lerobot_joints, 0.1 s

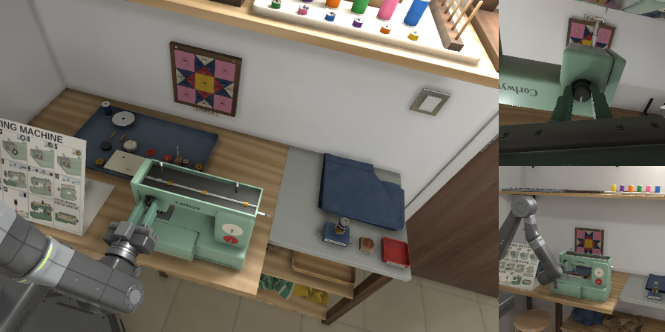R joints 79 45 103 100 85 -164, 357 -359 203, 100 -1 3, 2 96 -27, 24. Torso joints 441. Base. Camera -12 -621 892, 64 5 -77, 22 -97 12
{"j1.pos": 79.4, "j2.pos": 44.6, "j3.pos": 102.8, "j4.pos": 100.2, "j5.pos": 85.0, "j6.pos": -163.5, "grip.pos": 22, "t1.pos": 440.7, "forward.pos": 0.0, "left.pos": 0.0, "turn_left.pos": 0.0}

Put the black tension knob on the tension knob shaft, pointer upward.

{"j1.pos": 77.4, "j2.pos": 45.0, "j3.pos": 102.3, "j4.pos": 101.2, "j5.pos": 82.8, "j6.pos": -163.5, "grip.pos": 0, "t1.pos": 440.0, "forward.pos": -0.3, "left.pos": 0.1, "turn_left.pos": 0.0}
